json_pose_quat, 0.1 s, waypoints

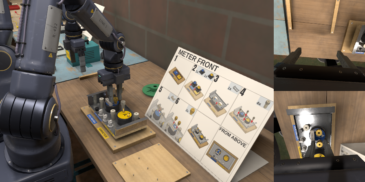R 386 -10 92, 0 0 -100, 100 3 0, 25. L 335 238 151, 1 0 -100, 1 -100 0, 110. Base. Camera 15 -777 595, 45 74 -49, 85 -52 0
{"right": {"position": [0.386, -0.010, 0.092], "rotation": [0.001, 0.695, 0.719, -0.002], "gripper": 0.025}, "left": {"position": [0.335, 0.238, 0.151], "rotation": [0.001, -1.000, -0.004, -0.003], "gripper": 0.110}, "base": [0.000, 0.000, 0.000]}

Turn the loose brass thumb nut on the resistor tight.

{"right": {"position": [0.385, -0.010, 0.093], "rotation": [-0.002, 0.501, 0.865, 0.001]}, "left": {"rotation": [0.000, -1.000, -0.001, 0.003]}, "base": [0.000, 0.000, -0.001]}
